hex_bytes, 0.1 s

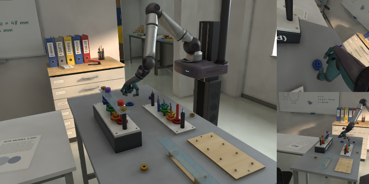R -68 478 1255, -2 100 -10, -96 1 28, 20, tips 17 22 107, 17 72 108, 7 43 74, -10 40 66, -21 40 59. Base. Camera 532, -1 34 94, 100 4 0

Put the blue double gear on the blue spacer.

8008008007FF8097FEC8F800800800800800800800800800800800800800800800800800800
